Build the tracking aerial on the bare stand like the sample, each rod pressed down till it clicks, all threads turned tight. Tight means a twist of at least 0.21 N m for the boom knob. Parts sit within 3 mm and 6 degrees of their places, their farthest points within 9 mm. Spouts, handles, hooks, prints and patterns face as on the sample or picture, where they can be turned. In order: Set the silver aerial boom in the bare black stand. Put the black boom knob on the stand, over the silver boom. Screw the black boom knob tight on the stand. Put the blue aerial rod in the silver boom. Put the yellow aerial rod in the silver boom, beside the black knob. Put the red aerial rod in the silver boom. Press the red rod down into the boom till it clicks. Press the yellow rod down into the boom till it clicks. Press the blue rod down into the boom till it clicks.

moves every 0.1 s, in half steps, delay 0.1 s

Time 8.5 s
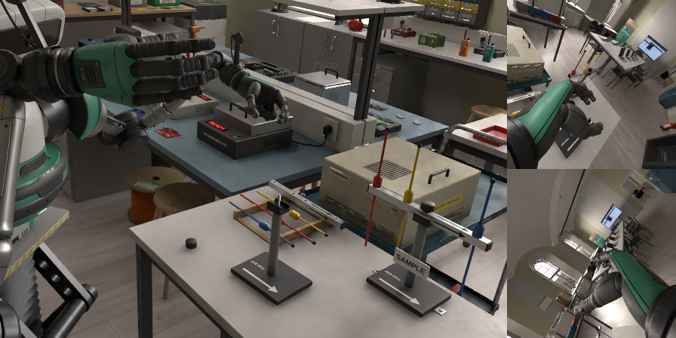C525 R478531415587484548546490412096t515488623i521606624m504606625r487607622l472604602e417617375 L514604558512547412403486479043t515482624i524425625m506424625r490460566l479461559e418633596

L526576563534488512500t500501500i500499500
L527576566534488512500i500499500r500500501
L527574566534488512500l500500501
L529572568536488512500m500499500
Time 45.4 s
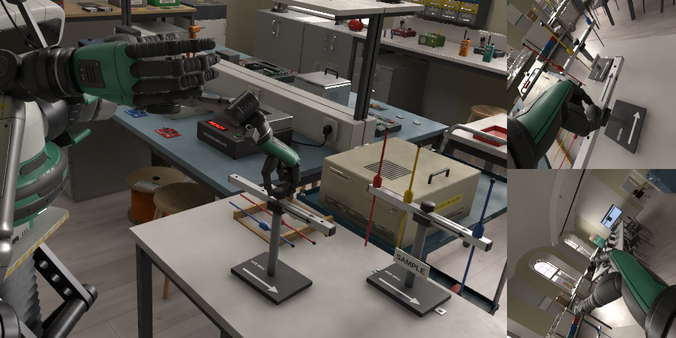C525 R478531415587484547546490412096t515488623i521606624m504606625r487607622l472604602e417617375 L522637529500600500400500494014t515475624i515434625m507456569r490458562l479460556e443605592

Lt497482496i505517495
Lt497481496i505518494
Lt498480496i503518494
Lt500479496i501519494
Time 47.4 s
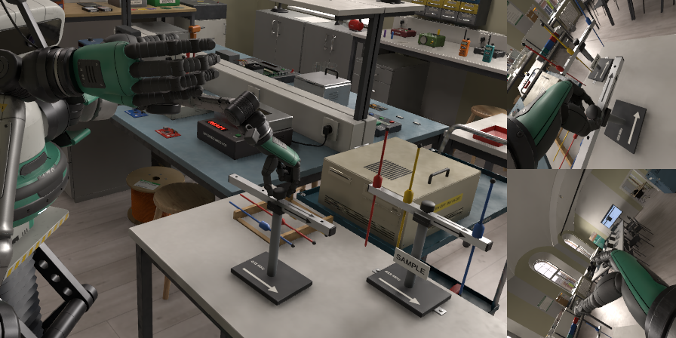C525 R478531415587484547546490412096t515488623i521606624m504606625r487607622l472604602e417617375 L522637529500600500400500494014t514475624i516434625m507456569r490458562l479460556e443605592

Lt497481496i505518494
Lt497480496i503518494
Lt499479496i501518494
Lt501479497i499518495
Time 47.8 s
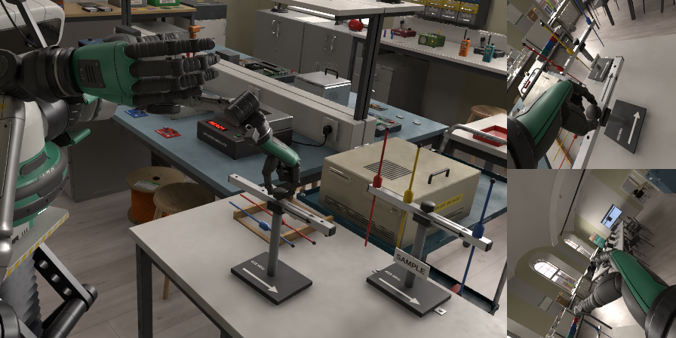C525 R478531415587484547546490412096t515488623i521606624m504606625r487607622l472604602e417617375 L522637529500600500400500494011t506473624i525437625m507456569r490458562l479460556e443605592

Lt504479497i498518495
Lt497497500i504502500
Lt496500500i505498500
Lt496502500i503496500
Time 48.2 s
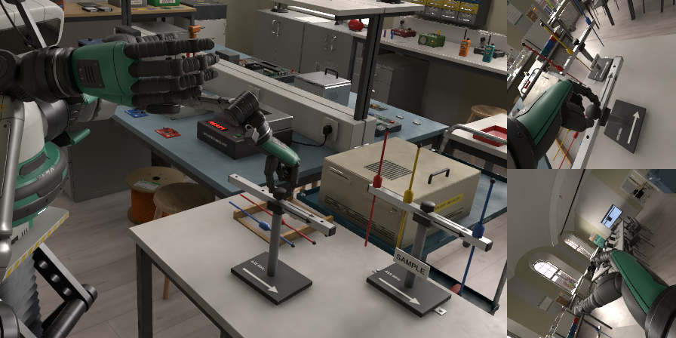C525 R478531415587484547546490412096t515488623i521606624m504606625r487607622l472604602e417617375 L522637528500600500400500494006t499470624i531441625m507456569r490458562l479460556e443605592

Lt501504500i500494500
Lt509507500i492492500
Lt516508500i485492500
Lt517506500i484495500
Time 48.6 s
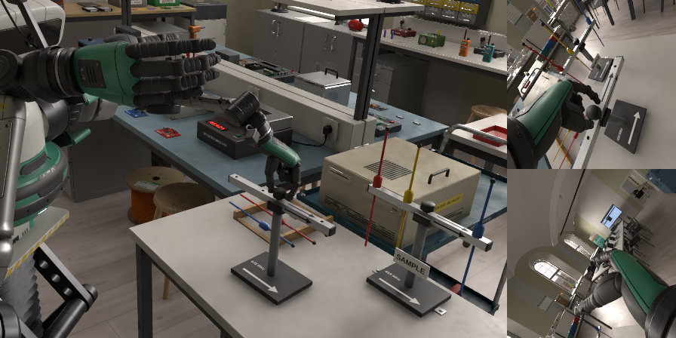C525 R478531415587484547546490412096t515488623i521606624m504606625r487607622l472604602e417617375 L522637529500600500400500494015t503475624i528433625m507456569r490458562l479460556e443605592

Lt511500499i490501499
Lt505491498i497510498
Lt502483497i502517497
Lt498483496i503517496
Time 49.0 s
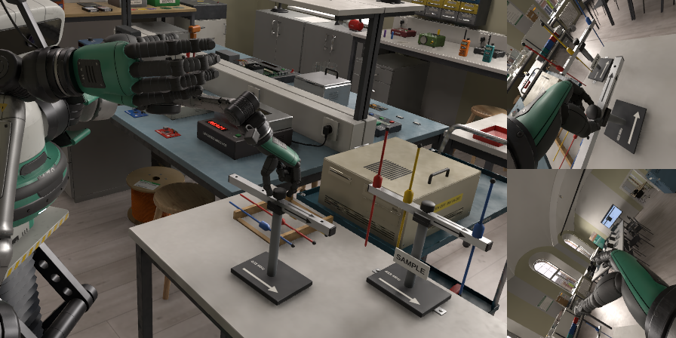C525 R478531415587484547546490412096t515488623i521606624m504606625r487607622l472604602e417617375 L522637529500600500400500494016t516476624i515434624m507456569r490458562l479460556e443605592

Lt497484496
Lt497484496i503517495
Lt497483496i504517495
Lt497482496i504517494
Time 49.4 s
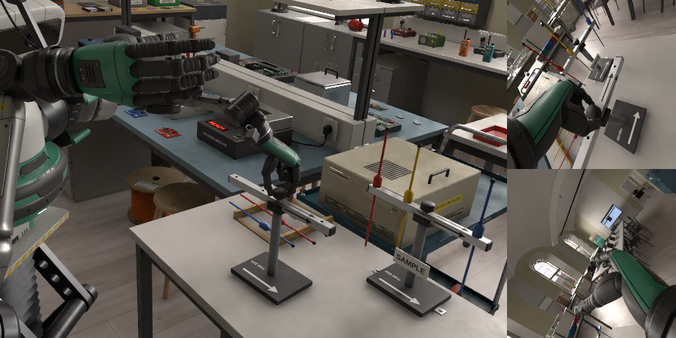C525 R478531415587484547546490412096t515488623i521606624m504606625r487607622l472604602e417617375 L522637529500600500400500494014t513475624i517435625m507456569r490458562l479460556e443605592

Lt498480496i504518494
Lt499479496
Lt500479497i501518495
Lt503479497i499518495
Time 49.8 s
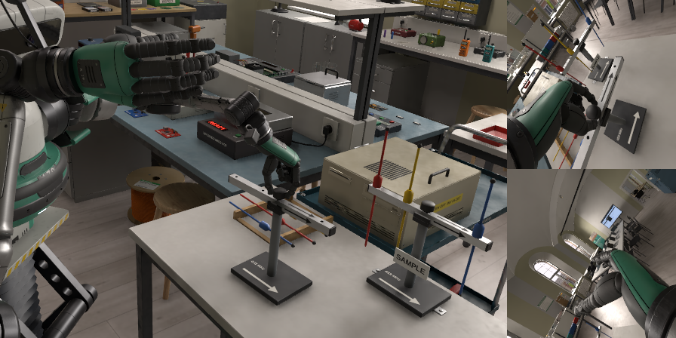C525 R478531415587484547546490412096t515488623i521606624m504606625r487607622l472604602e417617375 L522637529500600500400500494011t505472624i526437625m507456569r490458562l479460556e443605592

Lt496495500i504503500
Lt496499500i504499500
Lt496501500i504497500
Lt499502500i502496500
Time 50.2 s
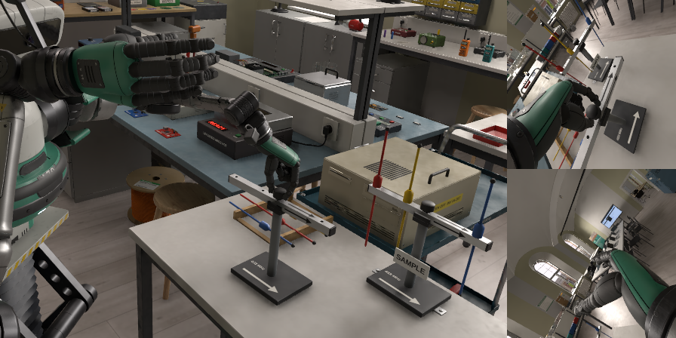C525 R478531415587484547546490412096t515488623i521606624m504606625r487607622l472604602e417617375 L522637529500600500400500494007t498470624i532440625m507456569r490458562l479460556e443605592

Lt505506500i495493500
Lt514509500i487492500
Lt518508500i483493500
Lt514503499i488498500
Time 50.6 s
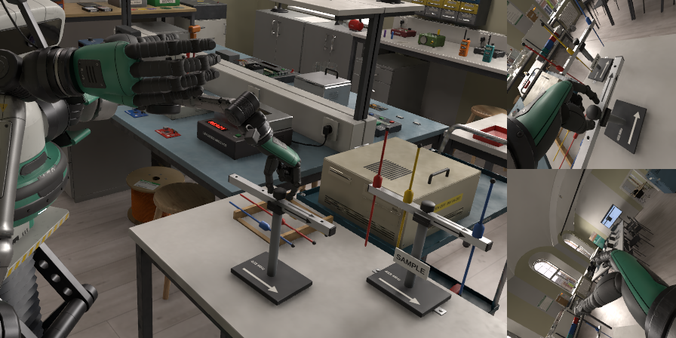C525 R478531415587484547546490412096t515488623i521606624m504606625r487607622l472604602e417617375 L522637529500600500400500494018t507477625i524432625m507456569r490458562l479460556e443605592

Lt507494499i495506499
Lt502485497i500515497
Lt501482496i502518496
Lt497484496
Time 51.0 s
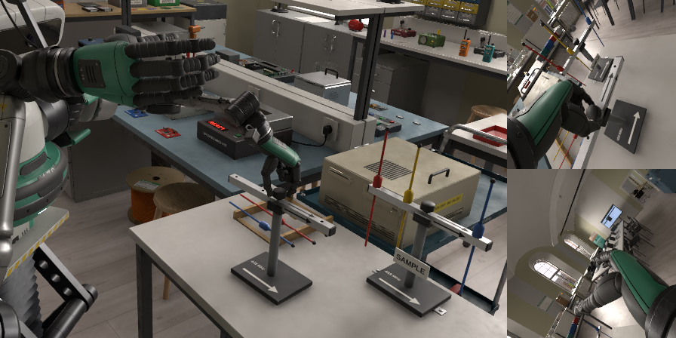C525 R478531415587484547546490412096t515488623i521606624m504606625r487607622l472604602e417617375 L522637529500600500400500494015t517475624i515434625m507456569r490458562l479460556e443605592

Li503516495
Lt496483496i504517495
Lt496482496i504517494
Lt497481496i504518494
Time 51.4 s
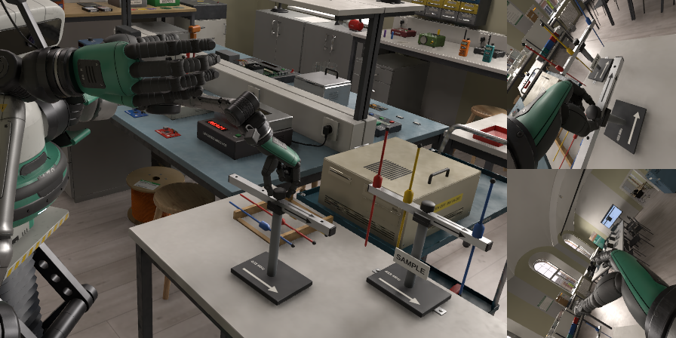C525 R478531415587484547546490412096t515488623i521606624m504606625r487607622l472604602e417617375 L522637528500600500400500494014t511475624i519435625m507456569r490458562l479460556e443605592

Lt498480496i503518494
Lt499479497i502518495
Lt502479497i500518495
Lt504479497i498518495
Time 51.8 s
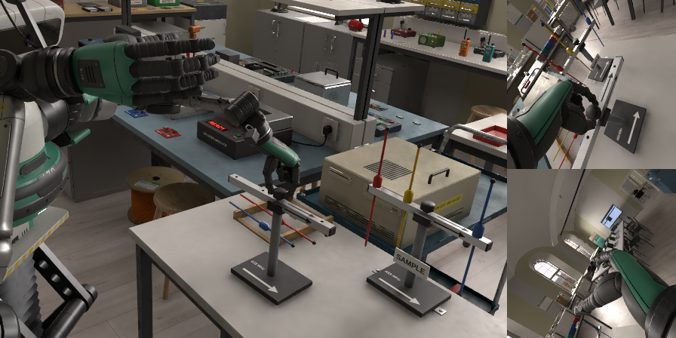C525 R478531415587484547546490412096t515488623i521606624m504606625r487607622l472604602e417617375 L522637528500600500400500494008t502471624i528440625m507456569r490458562l479460556e443605592

Lt496497500i504501500
Lt495501500i503497500
Lt497502500i503495500
Lt502505500i498493500
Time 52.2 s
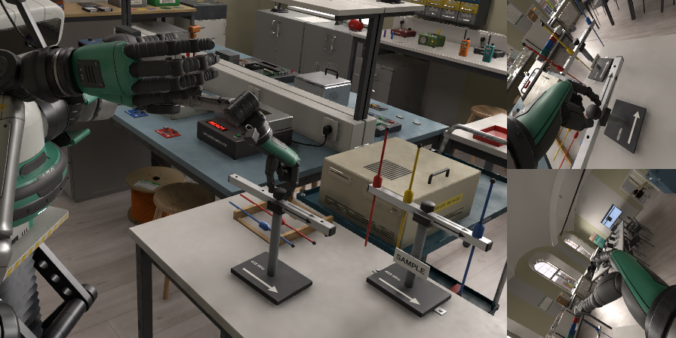C525 R478531415587484547546490412096t515488623i521606624m504606625r487607622l472604602e417617375 L522637529500600500400500494008t497470624i533439625m507456569r490458562l479460556e443605592

Lt511508500i491492500
Lt517508500i484492500
Lt516506499i485495500
Lt510498499i492503499
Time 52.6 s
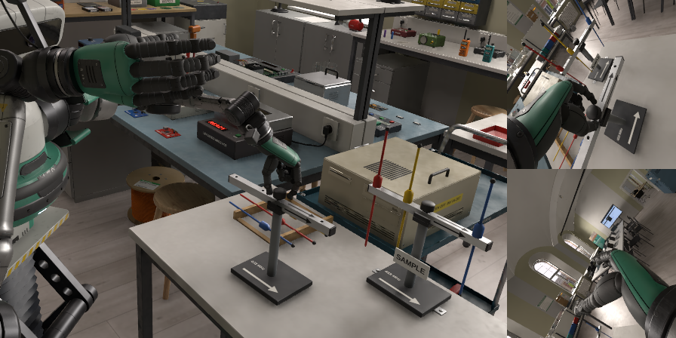C525 R478531415587484547546490412096t515488623i521606624m504606625r487607622l472604602e417617375 L522637529500600500400500494021t513479624i518430625m507456569r490458562l479460556e443605592

L500500500t504489498i498512498
Lt501482496i502518496
Lt497484496i502517496
Lt497484496i503516495
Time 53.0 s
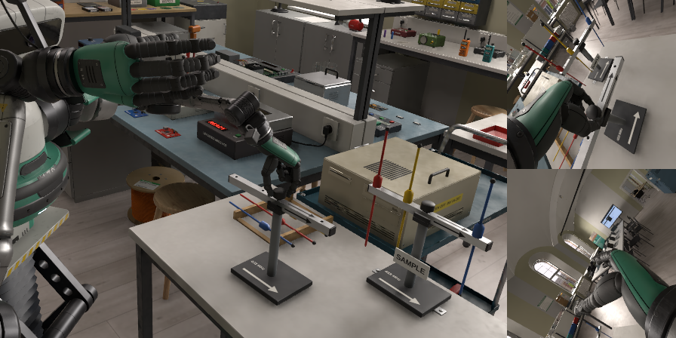C525 R478531415587484547546490412096t515488623i521606624m504606625r487607622l472604602e417617375 L522637529500600500400500494015t516475624i515434625m507456569r490458562l479460556e443605592

Lt497483496i504516495
Lt496482496i504517495
Lt497481496i504517495
Lt498480496i504518494
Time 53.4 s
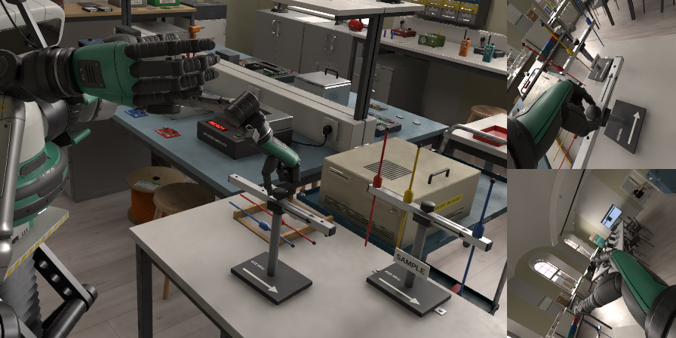C525 R478531415587484547546490412096t515488623i521606624m504606625r487607622l472604602e417617375 L522637528500600500400500494014t510474624i520435625m507456569r490458562l479460556e443605592

Lt499479497i503518495
Lt500479497i500518495
Lt503479497i498518495
Lt496496500i503502500
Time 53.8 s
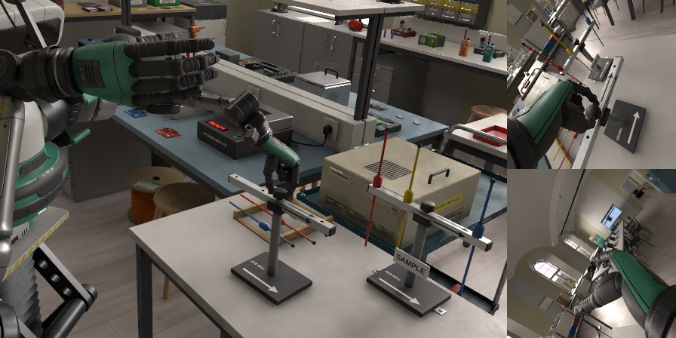C525 R477531415587484547546490412096t515488623i521606624m504606625r487607622l472604602e417617375 L522637528500600500400500494006t501470624i529441625m507456569r490458562l479460556e443605592

Lt496500500i504498500
Lt496501500i503496500
Lt500503500i501495500
Lt507507500i494492500
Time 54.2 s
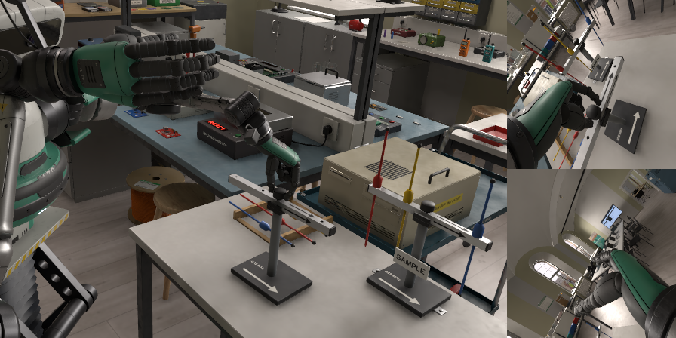C525 R478531415587484548546490412096t515488623i521606624m504606625r487607622l472604602e417617375 L522637529500600500400500494009t497471624i533438625m507456569r490458562l479460556e443605592

Lt515509500i486492500
Lt517507500i483494500
Lt513501499i489500500
Lt506492498i496508498
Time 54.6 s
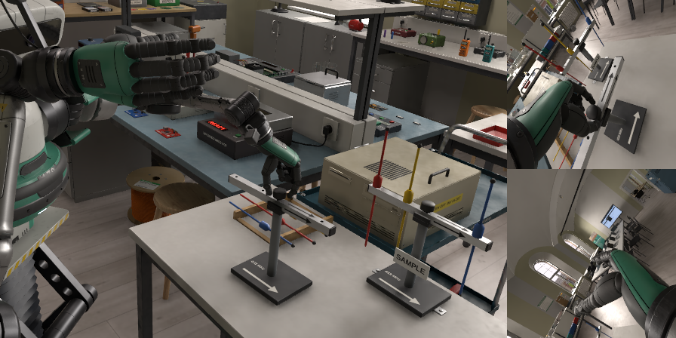C525 R478531415587484547546490412096t515488623i521606624m504606625r487607622l472604602e417617375 L522637529500600500400500494020t515479624i516430625m507456569r490458562l479460556e443605592

Lt502484497i501516497
Lt501482496i502517496
Lt497484496
Li503517495
Lt496483496i504517495
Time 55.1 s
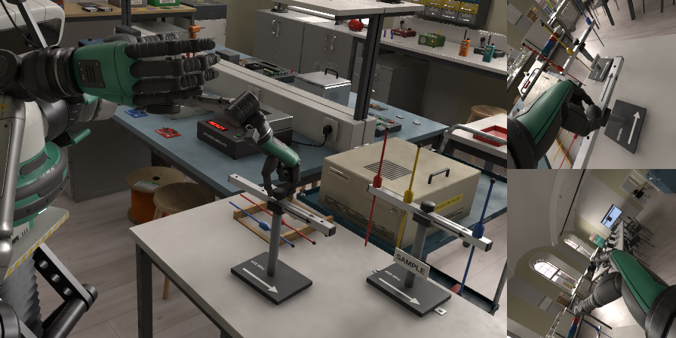C525 R478531415587484547546490412096t515488623i521606624m504606625r487607622l472604602e417617375 L522637529500600500400500494015t515475624i515434625m507456569r490458562l479460556e443605592

Lt496482496i505517495
Lt496481496i505518494
Lt498479496i504518494
Lt500479496i502518494
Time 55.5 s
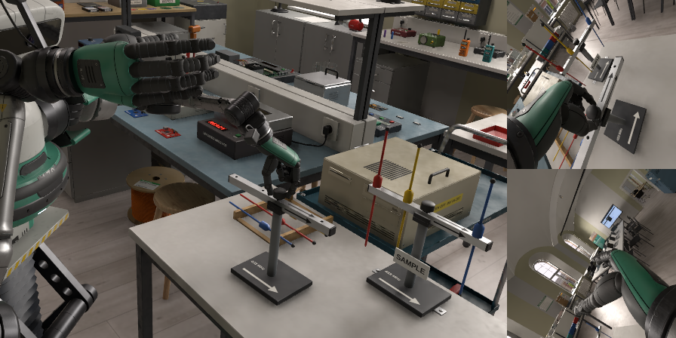C525 R478531415587484547546490412096t515488623i521606624m504606625r487607622l472604602e417617375 L522637528500600500400500494013t509474624i521436625m507456569r490458562l479460556e443605592

Lt502479497i499518495
Lt504480497i496517495
Lt496498500i503500500
Lt495501500i504497500
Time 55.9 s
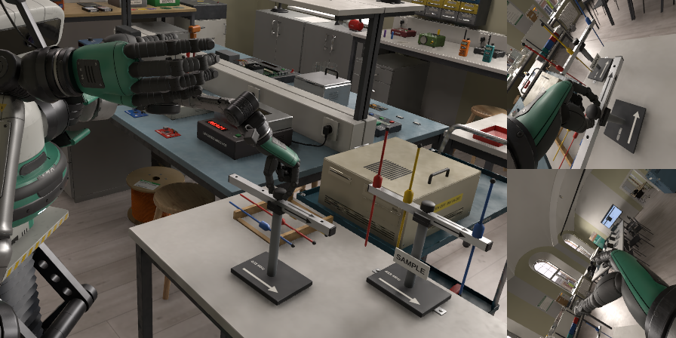C525 R478531415587484547546490412096t515488623i521606624m504606625r487607622l472604602e417617375 L522637528500600500400500494005t500469624i530442625m507456569r490458562l479460556e443605592

Lt497502500i503496500
Lt504505500i498493500
Lt512508500i489491500
L498500499t518508500i484492500
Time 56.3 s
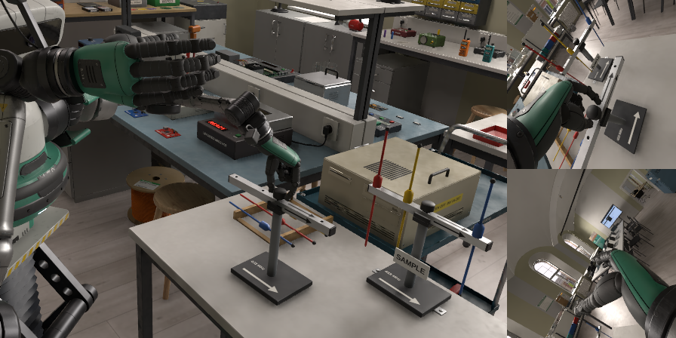C525 R478531415587484548546490412096t515488623i521606624m504606625r487607622l472604602e417617375 L523637529500600500400500494012t500473624i531436625m507456569r490458562l479460556e443605592

Lt515504500i486497500
Lt509496499i493505499
Lt503487498i499514498
Lt501482496i502518496
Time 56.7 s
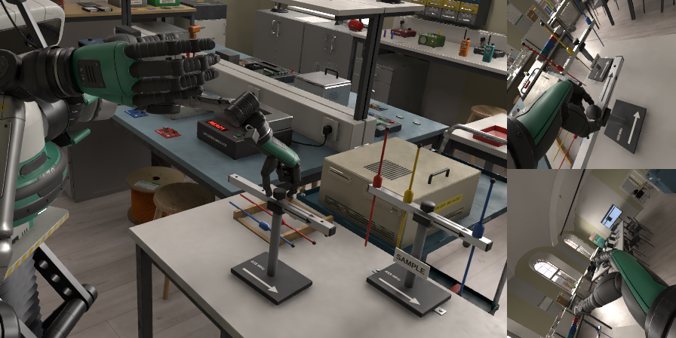C525 R478531415587484547546490412096t515488623i521606624m504606625r487607622l472604602e417617375 L522637529500600500400500494017t517476624i515432625m507456569r490458562l479460556e443605592

Lt497484496i503517496
Li503517495
Lt497484496i504517495
Lt497482496i504517494
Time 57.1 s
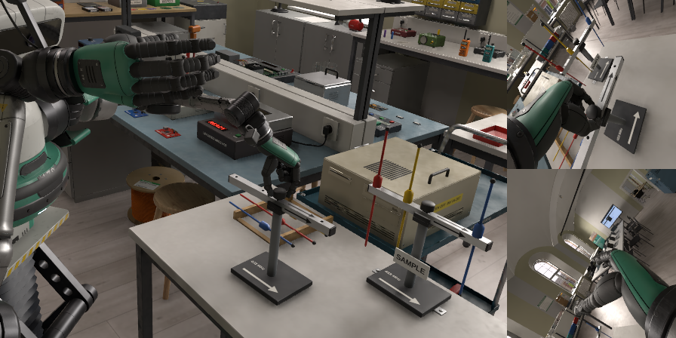C525 R478531415587484547546490412096t515488623i521606624m504606625r487607622l472604602e417617375 L522637529500600500400500494015t514475624i516434625m507456569r490458562l479460556e443605592

Lt497481496i504518494
Lt497480496i503518494
Lt499479496i502518494
Lt501479497i500519495
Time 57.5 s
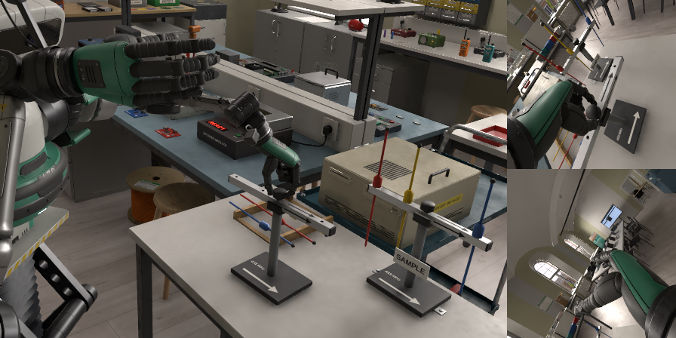C525 R478531415587484547546490412096t515488623i521606624m504606625r487607622l472604602e417617375 L522637529500600500400500494011t506473624i525437625m507456569r490458562l479460556e443605592

Lt504479497
Lt497497500i503502500
Lt496501500i504498500
Lt496502500i503496500
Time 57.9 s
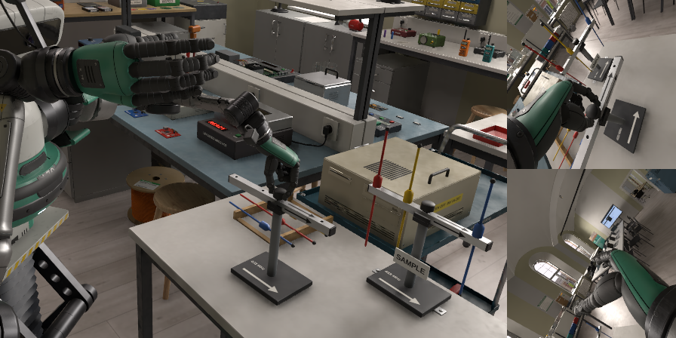C525 R478531415587484547546490412096t515488623i521606624m504606625r487607622l472604602e417617375 L522637528500600500400500494006t499469624i531441625m507456569r490458562l479460556e443605592

Lt501504500i500494500
Lt509507500i492492500
Lt516509500i485492500
Lt517506500i484495500
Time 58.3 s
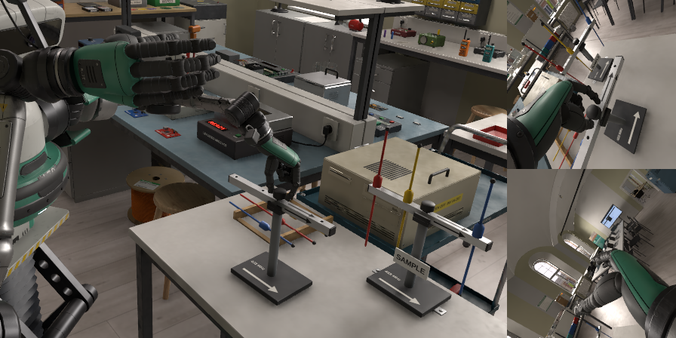C525 R478531415587484547546490412096t515488623i521606624m504606625r487607622l472604602e417617375 L522637529500600500400500494015t503475624i528433625m507456569r490458562l479460556e443605592

Lt511500499i490501499
Lt505490498i497510498
Lt502483497i502517497
Lt497484496i503518496
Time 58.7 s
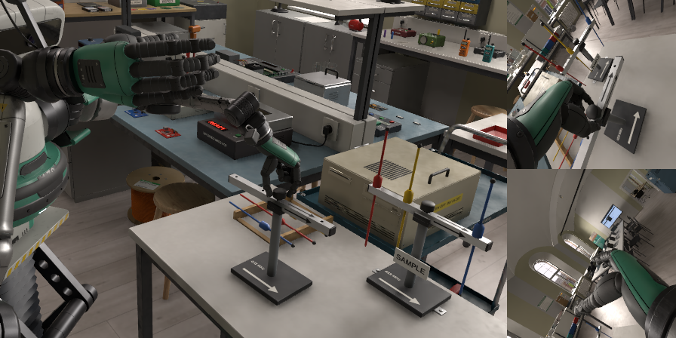C525 R478531415587484547546490412096t515488623i521606624m504606625r487607622l472604602e417617375 L522637529500600500400500494016t517475624i515433625m507456569r490458562l479460556e443605592

Lt497484496
Lt496484496i503517495
Lt497483496i504517494
Lt497482496i504518494
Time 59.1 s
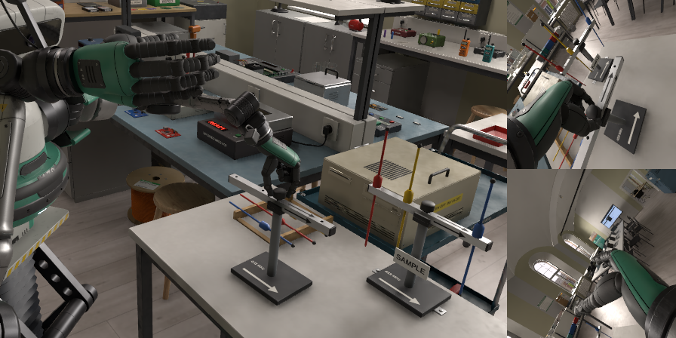C525 R478531415587484547546490412096t515488623i521606624m504606625r487607622l472604602e417617375 L522637528500600500400500494014t513475624i517434625m507456569r490458562l479460556e443605592

Lt498481496i504518494
Lt499479496i503518494
Lt500479497i501518495
Lt503479497i498518495
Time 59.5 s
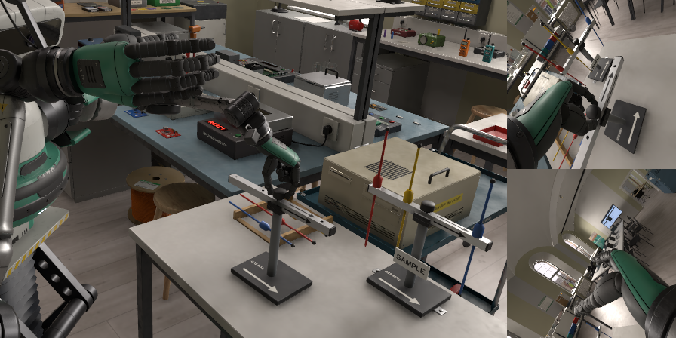C525 R478531415587484548546490412096t515488623i521606624m504606625r487607622l472604602e417617375 L522637529500600500400500494010t504472624i527438625m507456569r490458562l479460556e443605592

Lt496496500i503503500
Lt496499500i503500500
Lt496501500i503497500
Lt499502500i502496500
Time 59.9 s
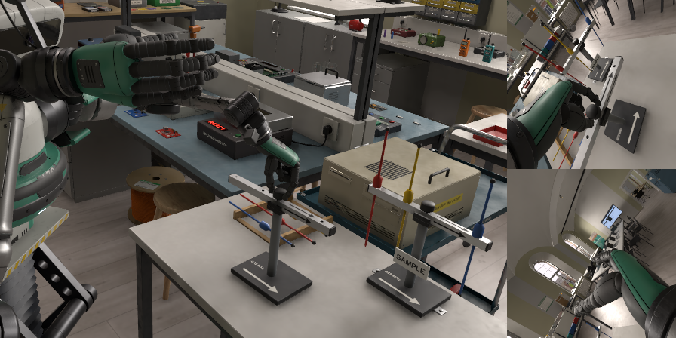C525 R478531415587484547546490412096t515488623i521606624m504606625r487607622l472604602e417617375 L522637529500600500400500494007t498470624i532441625m507456569r490458562l479460556e443605592

Lt506506500i496492500
Lt514509500i488491500
Lt518508500i483493500
Lt513503500i487498500
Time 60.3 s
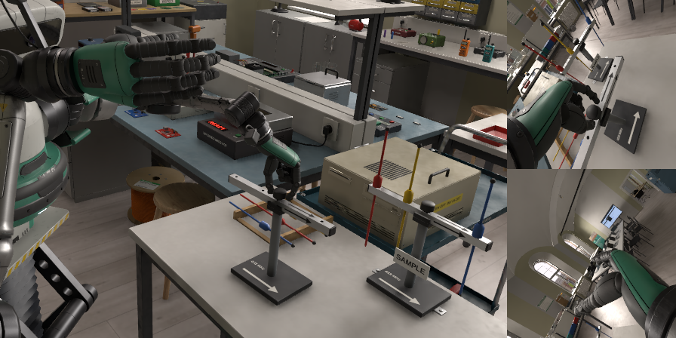C525 R478531415587484547546490412096t515488623i521606624m504606625r487607622l472604602e417617375 L522637529500600500400500494018t507477624i524431625m507456569r490458562l479460556e443605592

L500500500t507494499i494507499
Lt502485497i500515497
Lt501482496i502518496
Lt497484496
